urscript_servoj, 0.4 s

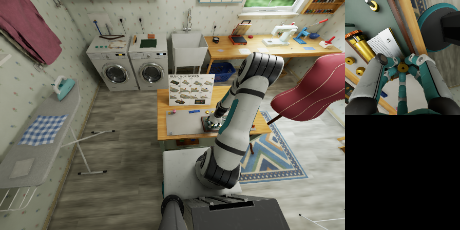R joints 28 45 120 1 16 -127, 431 -186 73, 0 0 -100, -15 99 0, 29, tips 0 -22 146, 22 -7 147, 13 18 147, -14 18 147, -21 -7 147. Torso joints 889. Base. Camera 3 194 941, 53 -5 -84, -9 -100 1
servoj([0.4817, 0.7820, 2.0891, 0.0162, 0.2738, -2.2230])
rq_move(208)
set_thumb([0.000, -0.022, 0.146])
set_index([0.022, -0.007, 0.147])
set_middle([0.013, 0.018, 0.147])
set_ring([-0.014, 0.018, 0.147])
set_little([-0.021, -0.007, 0.147])
set_torso([0.889])
set_base([0.000, 0.000, 0.0000])

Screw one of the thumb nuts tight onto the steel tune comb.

servoj([0.4836, 0.7816, 2.0904, 0.0221, 0.2709, -2.9178])
rq_move(243)
set_thumb([0.000, -0.016, 0.147])
set_index([0.014, -0.005, 0.147])
set_middle([0.011, 0.015, 0.147])
set_ring([-0.009, 0.012, 0.147])
set_little([-0.013, -0.004, 0.146])
set_base([0.000, 0.000, 0.0002])
